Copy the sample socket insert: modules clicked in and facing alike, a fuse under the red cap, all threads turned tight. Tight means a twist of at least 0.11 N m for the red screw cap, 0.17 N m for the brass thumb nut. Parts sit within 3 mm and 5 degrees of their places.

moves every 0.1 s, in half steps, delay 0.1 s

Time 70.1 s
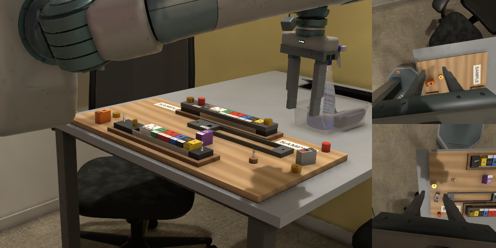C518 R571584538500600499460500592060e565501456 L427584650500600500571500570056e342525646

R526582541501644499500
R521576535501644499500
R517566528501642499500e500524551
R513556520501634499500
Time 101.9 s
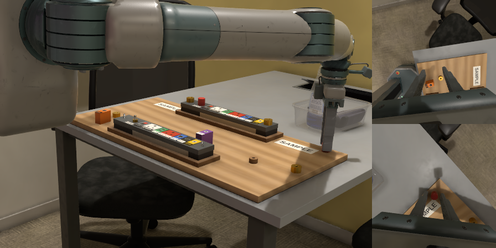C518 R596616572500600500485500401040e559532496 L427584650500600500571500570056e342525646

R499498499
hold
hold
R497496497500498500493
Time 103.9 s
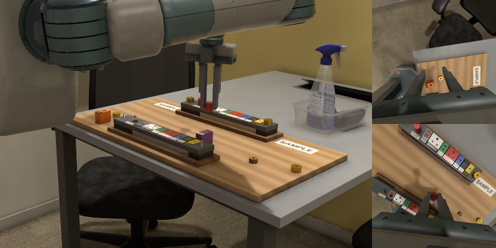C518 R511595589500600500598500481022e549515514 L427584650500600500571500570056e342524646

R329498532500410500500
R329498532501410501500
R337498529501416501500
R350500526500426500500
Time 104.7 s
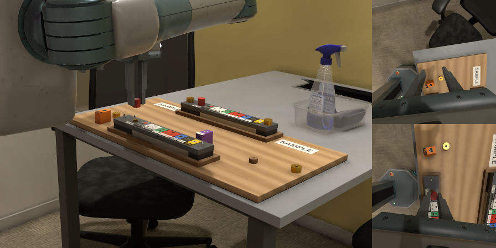C518 R465597599500600500581500558022e525519539 L427584650500600500571500570056e343524646

R493518498
hold
R500502497
hold
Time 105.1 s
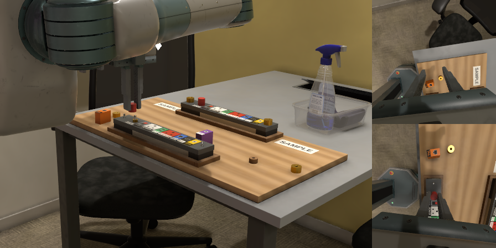C518 R465600599500600500580500560022e525520540 L427584650500600500571500570056e343524646

hold
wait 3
R506498489
R511500482e510492491
R514500479e513492488 Le500500503
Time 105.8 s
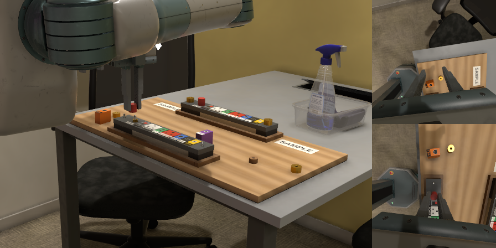C518 R465600598500600500580500560022e526520539 L427584650500600500571500570056e343525646

R514502482e510496491
R508508488e506508497 Le501494499
R503520492
R500522497
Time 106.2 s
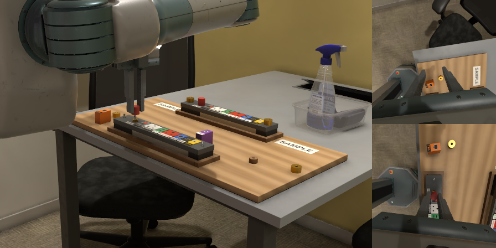C518 R467601596500600500580500560022e528520537 L427584650500600500571500570056e343524646

R500524497
R499522499
R500522497
hold
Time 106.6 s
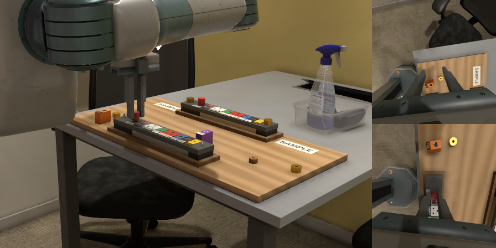C518 R467606596500600500580500560022e527523538 L427584650500600500571500570056e343524646

R500508497
hold
hold
R500506497500546500500
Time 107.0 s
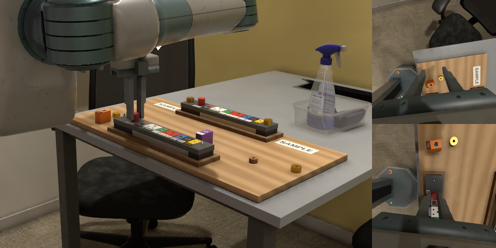C518 R467606596500600500580500560022e527523538 L427584650500600500571500570056e343524646

R500506497500592500500
R500506497500630500500
R500506497500644500500
R500504497500648500500
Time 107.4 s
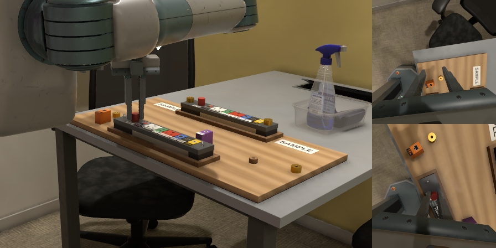C518 R467606596500600500600500504022e527523538 L427584650500600500571500570056e343524646

R500504497500650500500
R500504497500650500500
R499504499500648500500
R499504499500648500500e496498504
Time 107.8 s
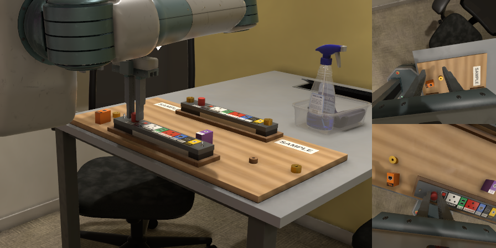C518 R467606596500600500569500427022e527523538 L427584650500600500571500570056e343524646

R499502499500648500500 Le499504501
R499502499500650500500
R499502499500650500500e497498503
R499502499500650500500 Le500500500
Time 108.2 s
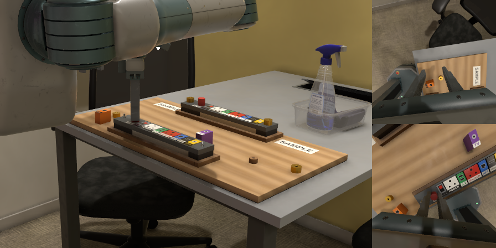C518 R467606596500600500491500400022e527522538 L427584650500600500571500570056e343524646

R499502499500650500500e493490504
R500502500500648500500 Le500508500
R500500500500648500500
R500500500500648500500
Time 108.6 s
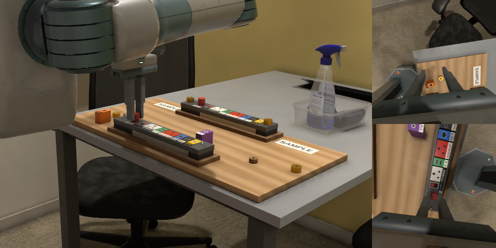C518 R467606596500600500419500442022e526520538 L427584650500600500571500570056e343524646

R500500500500650500500
R501500499500650500500
R501500499500650500500
R501498499500648500500
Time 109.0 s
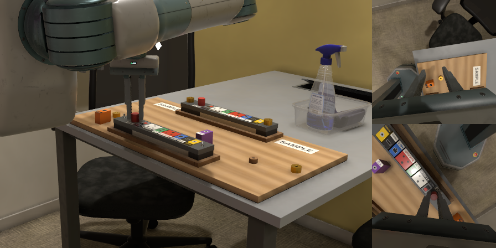C518 R467606596500600500403500523022e526518539 L427584650500600500571500570056e343524646

R501498499501648501500
R501498499503648500500
R501498499501648499500
R501498499501648499500
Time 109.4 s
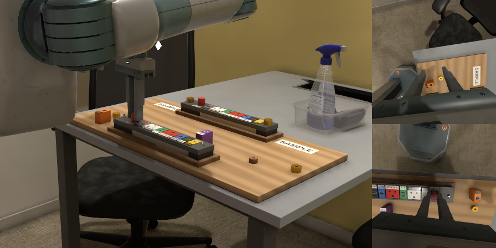C518 R467606596500600500454500589022e526517539 L427584650500600500571500570056e343524646

R501498499501648499500
R500498497501640499500
R501496499501602499500
R501496499501552499512
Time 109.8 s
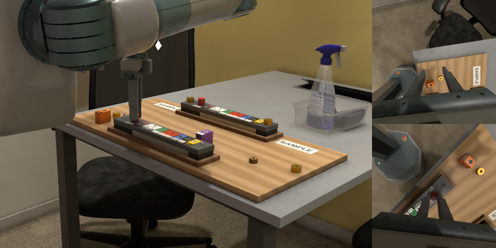C518 R467606596500600500530500595022e526515539 L427584650500600500571500570056e343524646

R501496499501488499500
R500496497500434500500
R499498496500392500500
R499500496500368500500
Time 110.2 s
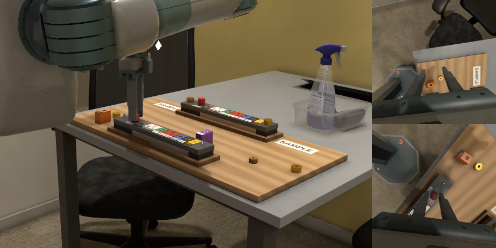C518 R467606596500600500508500600034e526516538 L427584650500600500571500570056e343524646

R499498499500356500500
R499498499500352500500
R499498499500352500500
R500500497500352500500
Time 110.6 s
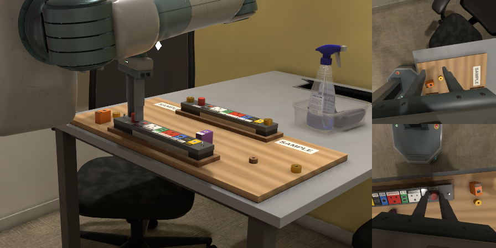C518 R467606596500600500432501573034e526518538 L427584650500600500571500570056e343524646

R500498497501352501500
R500498497501352501500
R500498497500352500500
R499498499500352500500
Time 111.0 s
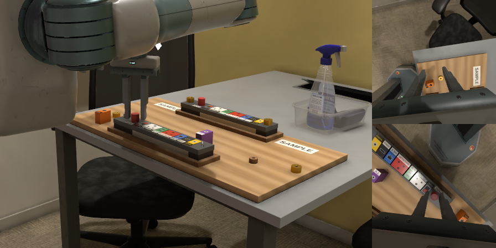C518 R467606596500600500400500497034e527520538 L427584650500600500571500570056e343524646

R499498499500352500500
R499498499500352500500
R500498497500352500500
R499498496500352500500e499502501
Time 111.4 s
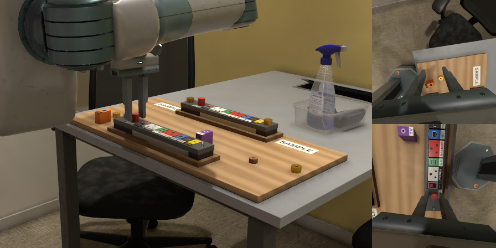C518 R467606596500600500437500422034e527521538 L427584650500600500571500570056e343524646

R499498496500352500500
R499498499500352500500
R499498499500352500500
R499498499500352500500
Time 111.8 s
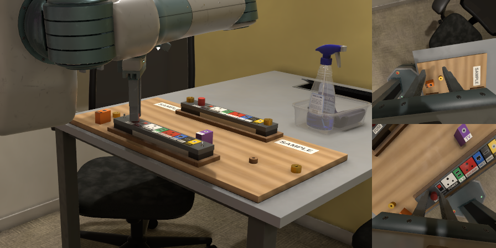C518 R467606596500600500517500401034e527522538 L427584650500600500571500570056e343524646

R500498497500354500500
R500498497500362500500
R500498497500376500500
R500498497500414500500
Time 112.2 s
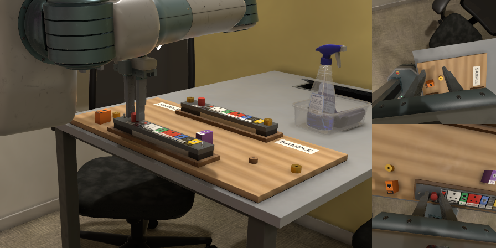C518 R467606596500600500583500444034e527523538 L427584650500600500571500570056e343524646

R500498497500462500482
R500498497500522500500
R500498497500574500500
R500498497500612500500
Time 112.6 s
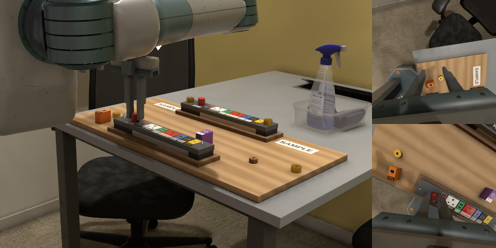C518 R467606596500600500584500446022e527523538 L427584650500600500571500570056e342524646

R499500499500634500493
R499500499500644500504e494492503
R499500499500648500500 Le501504501
R499500499500648500500e496494504
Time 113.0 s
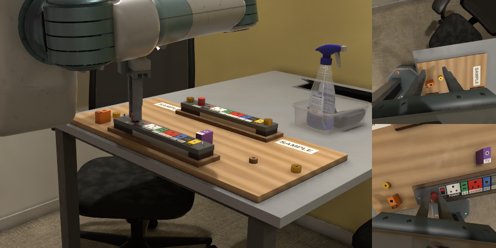C518 R467606596500600500521500402022e527522538 L427584650500600500571500570056e343525646

R499500499500648500500 Le500492500
R499500499500648500500
R499500499500648500500e499500501
R499500499500648500500 Le501504501
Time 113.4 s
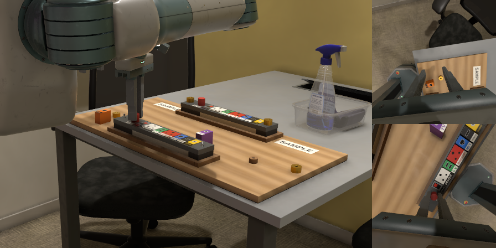C518 R467606596500600500440500420022e527522538 L427584650500600500571500570056e342524646

R499500499500648500500e494488503
R499500499500648500500 Le500508500
R499500499500648500500e493488504
R499500499500648500500
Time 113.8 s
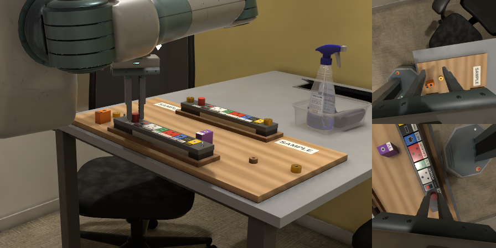C518 R467606596500600500400500492022e526519538 L427584650500600500571500570056e343524646

R500500500500648500500
R500500500500648500500
R500500500500648500500
R500500500500648500500
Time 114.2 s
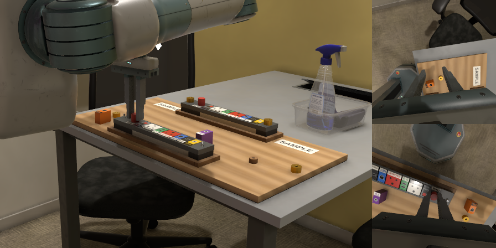C518 R467606596500600500428500570022e526518538 L427584650500600500571500570056e343525646

R500500500500648500500
R501500499500646500500
R501500499500638500500
R501500499500620500500
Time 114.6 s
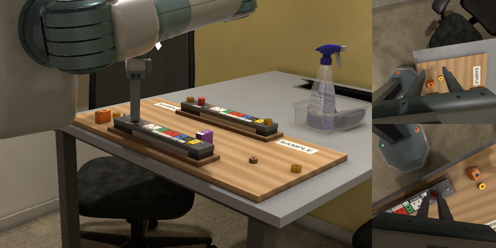C518 R467606596500600500504500600022e526516538 L427584650500600500571500570056e343525646

R501500499500582500500
hold
hold
hold
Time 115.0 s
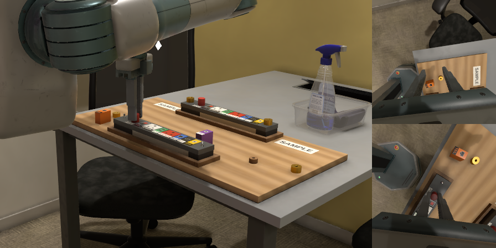C518 R467606596500600500539500592022e525515538 L427584650500600500571500570056e343525646

hold
R500500497500456500512
R500500497500410500500
R500500497500372500500
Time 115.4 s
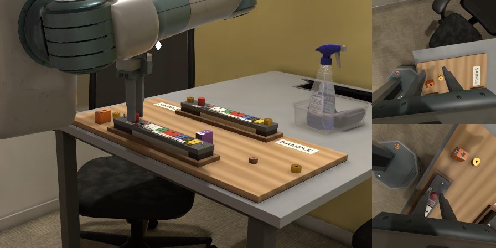C518 R467606596500600500521500598034e526516538 L427584650500600500571500570056e343525646

R500498497500358500500
R499496499500354500500
R499496499500352500500
R500498497501352499500
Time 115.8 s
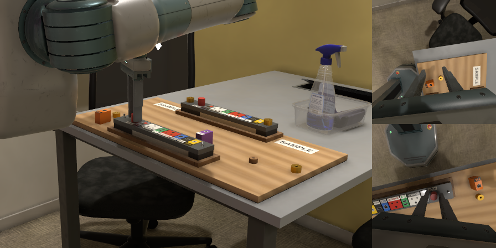C518 R467606596500600500442500581034e526518538 L427584650500600500571500570056e343525646

R500500497500352500500
R500498497500352500500
R500498497500352500500
R500498497501352501500
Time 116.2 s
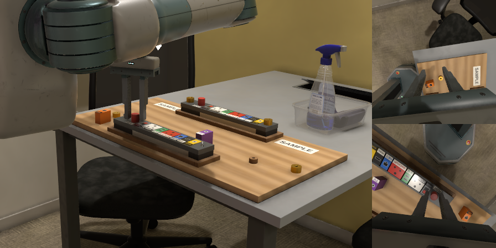C518 R467606596500600500400500510034e526520538 L427584650500600500571500570056e343525646

R500498497501352501500
R500498497500352500500
R499498499500352500500e497504503
R499498499500352500500
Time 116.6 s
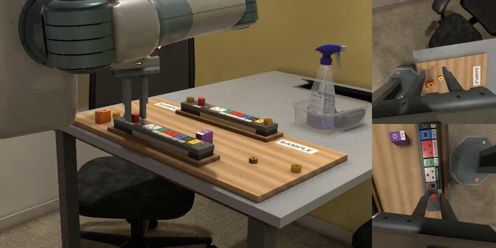C518 R467606596500600500427500432034e527522538 L427584650500600500571500570056e343525646

R499498499500352500500
R499498496500354500500
R499498496500356500500
R500498497500376500500
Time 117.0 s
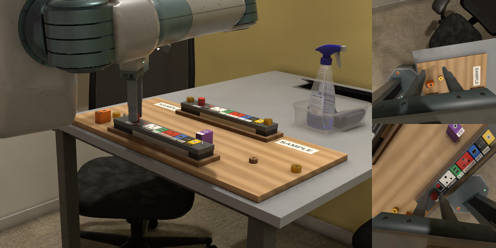C518 R467606596500600500503500400034e527522538 L427584650500600500571500570056e343525646

R500498497500418500500
R500498497500470500482
R500498497500518500500
R499498499500558500500
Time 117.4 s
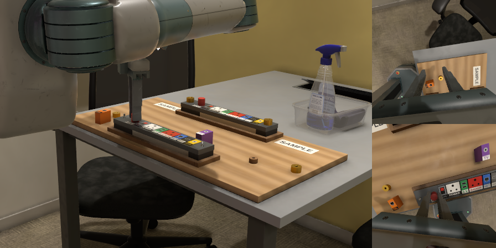C518 R467606596500600500533500406022e527523538 L427584650500600500571500570056e343525646

R499498499500598500500
R499498499500626500494
R499498499500642500500
R499498499500646500500e494490503
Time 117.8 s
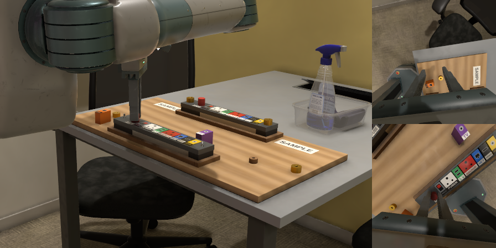C518 R467606596500600500471500404022e527523538 L427584650500600500571500570056e343525646

R499498499500648500500 Le501504501
R499498499500648500500
R499498499500648500500
R499498499500648500500
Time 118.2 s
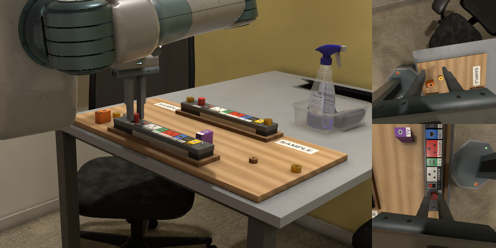C518 R467606596500600500409500459022e527520538 L427584650500600500571500570056e343525646

R499498499500648500500
R499498499500648500500
R500498500500648500500
R500498500500648500500
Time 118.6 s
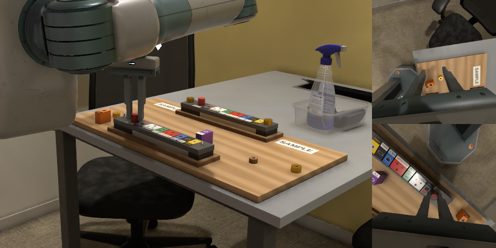C518 R467606596500600500409500541022e526519538 L427584650500600500571500570056e343525646

R499498499501632499500
R500498497501608499500
R499498496500572500500
R500498497500540500500
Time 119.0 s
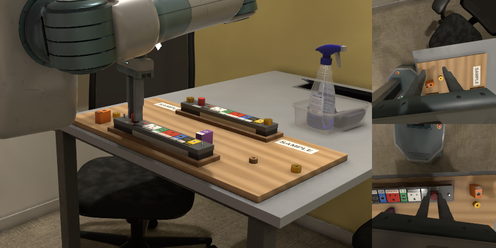C518 R467606596500600500453500588022e526517538 L427584650500600500571500570056e343525646

hold
hold
hold
R500498497500502500520
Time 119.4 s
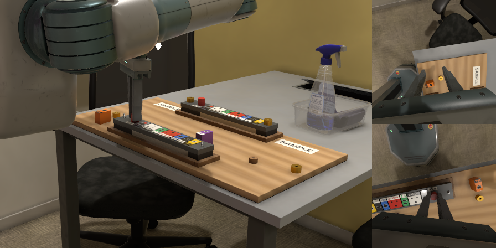C518 R467606596500600500458500591022e526517538 L427584650500600500571500570056e343525646

hold
hold
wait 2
R499488499
R499474499
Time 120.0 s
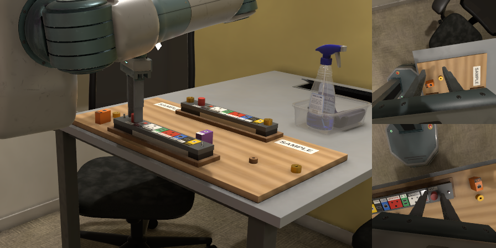C518 R467606596500600500459500591042e526517538 L427584650500600500571500570056e343525646

R504456496500498500500
R512442489500494500500
R535448476500484500500
R561464460500472500500
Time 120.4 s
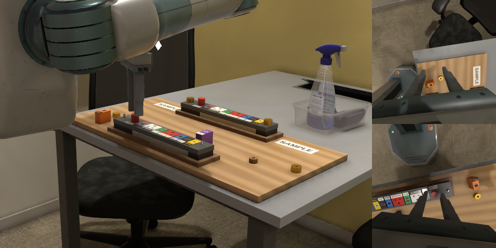C518 R468599595500600500457500590042e528512536 L427584650500600500571500570056e343525646

R598484441500456500500
R625494424500442500500
R643496413500430500500
R650498407500424500500
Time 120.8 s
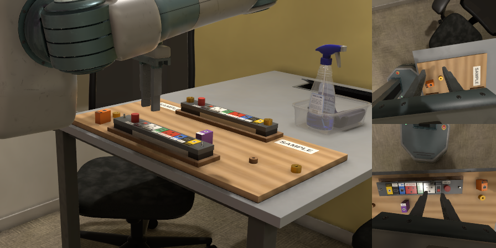C518 R484596586500600500436500577042e542511521 L427584650500600500571500570056e343525646

R652498405500420500500
R652500405500418500500
R653500407499416499500
R653498407499416499500e560508358
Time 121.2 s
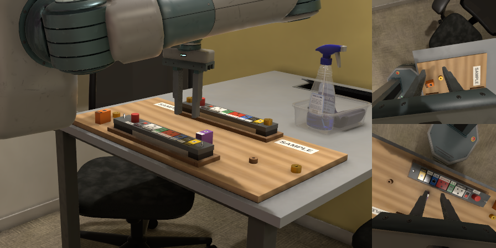C518 R509596571500600501408499540042e557514497 L427584650500600500571500570056e342525646

R655498405499416499500e549506361
R653498407499416499500
R653500407500416500500
R653504407500416500500
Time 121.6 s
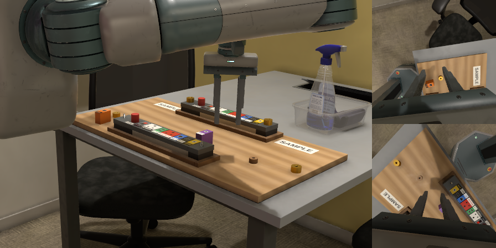C518 R535596556500600500400500493042e565515474 L427584650500600500571500570056e342525646

R650520409500422500500
R640540413499430499500e510532404
R618564428499444499500e506538430
R590580445500458497500e502540455
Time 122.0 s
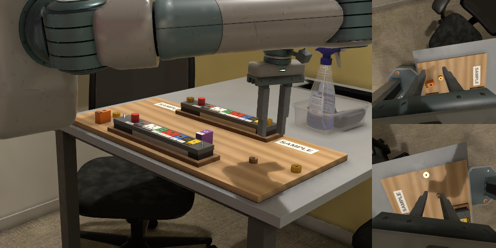C518 R560600541499600500413499451042e567520456 L427584650500600500571500570056e342525646

R557576464500474497500 Le504500502
R529560479500486497500
R510530493
hold
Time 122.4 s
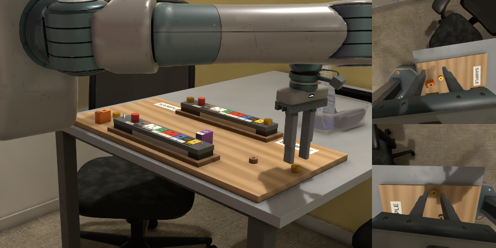C518 R570612535500600500421500438042e568525452 L427584650500600500571500570056e342525646

R499504499
hold
hold
R497508500501500501500
R497518500501498501500
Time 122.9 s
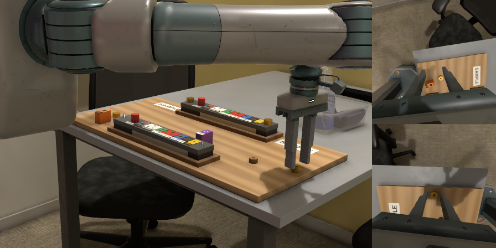C518 R570614535500600500421500438042e568525452 L427584650500600500571500570056e342525646

R497520500
R497514500
hold
R499500499500500500476
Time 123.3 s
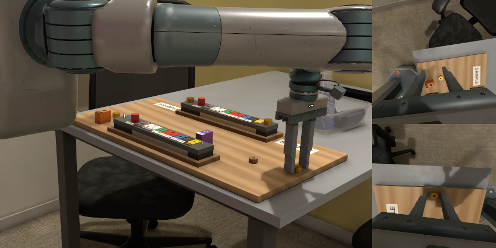C518 R569617536500600500422500438042e568527453 L427584650500600500571500570056e342525646

hold
hold
hold
R499496499500498500500
R492486500500484500493
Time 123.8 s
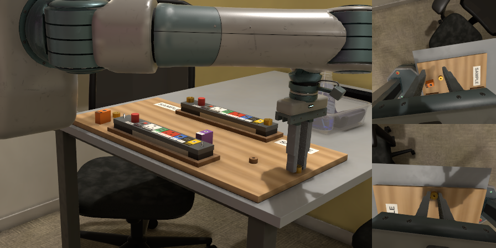C518 R569617536500600500422500437024e568527453 L427584650500600500571500570056e342525646

R483468502500464500504
R466438507500428500500
R448412515500396500500
R424406520500372500500
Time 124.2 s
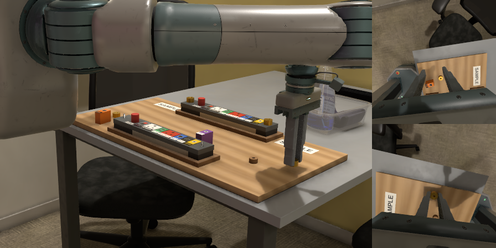C518 R565609537500600500447500415024e568523453 L427584650500600500571500570056e342525646

R405418524500362500500
R391446529499358501500e496472549
R382470531499356501500e496482561
R379488534499354501500e495494569
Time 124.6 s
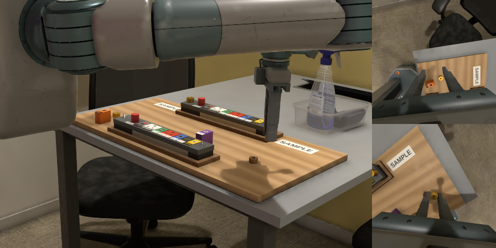C518 R548598542500600500525500403024e567518460 L427584650500600500571500570056e342525646

R378496532501354501500e492500575
R378500532501356501500e489500580
R380500531501356501500
R391498529500356500500
